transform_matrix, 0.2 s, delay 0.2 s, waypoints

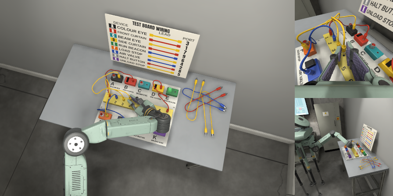R 825 70 953, 31 79 -53, 93 -36 0, 13. Base. Camera 520 -164 2020, 31 15 -94, 42 -91 -1
matrix: 0.192 0.931 0.310 0.825 0.492 -0.364 0.791 0.070 0.849 0.001 -0.528 0.953; gripper: 0.013
base: 0.000 0.000 0.000

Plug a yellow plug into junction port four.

matrix: 0.195 0.931 0.308 0.826 0.492 -0.365 0.791 0.068 0.849 -0.003 -0.529 0.937; gripper: 0.008
